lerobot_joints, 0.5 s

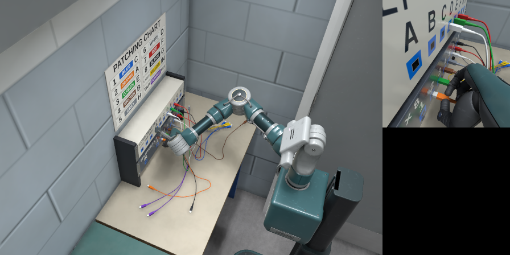R joints 98 34 -113 96 -129 97 -16, 639 -206 104, 52 -6 -85, 1 -100 7, 0, tips 18 36 106, 19 57 108, 7 45 62, -10 43 56, -22 42 50. Torso joints 627. Base. Camera 146 774 1345, 25 -65 -72, -92 -39 4
{"j1.pos": 98.0, "j2.pos": 33.8, "j3.pos": -113.2, "j4.pos": 95.5, "j5.pos": -129.0, "j6.pos": 96.9, "j7.pos": -16.1, "grip.pos": 0, "thumb_x.pos": 18.2, "thumb_y.pos": 35.8, "thumb_z.pos": 106.3, "index_x.pos": 18.5, "index_y.pos": 56.8, "index_z.pos": 107.6, "middle_x.pos": 6.6, "middle_y.pos": 44.8, "middle_z.pos": 62.3, "ring_x.pos": -10.1, "ring_y.pos": 43.2, "ring_z.pos": 55.9, "little_x.pos": -22.1, "little_y.pos": 41.7, "little_z.pos": 50.5, "t1.pos": 626.8, "forward.pos": 0.0, "left.pos": 0.0, "turn_left.pos": 0.0}

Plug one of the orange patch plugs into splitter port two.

{"j1.pos": 97.9, "j2.pos": 33.5, "j3.pos": -113.1, "j4.pos": 94.5, "j5.pos": -128.9, "j6.pos": 96.5, "j7.pos": -16.7, "grip.pos": 0, "thumb_x.pos": 19.5, "thumb_y.pos": 45.4, "thumb_z.pos": 100.7, "index_x.pos": 20.0, "index_y.pos": 48.9, "index_z.pos": 103.6, "middle_x.pos": 6.5, "middle_y.pos": 44.8, "middle_z.pos": 62.3, "ring_x.pos": -10.3, "ring_y.pos": 43.4, "ring_z.pos": 55.8, "little_x.pos": -21.7, "little_y.pos": 41.6, "little_z.pos": 50.4, "t1.pos": 626.8, "forward.pos": 0.0, "left.pos": 0.0, "turn_left.pos": 0.0}
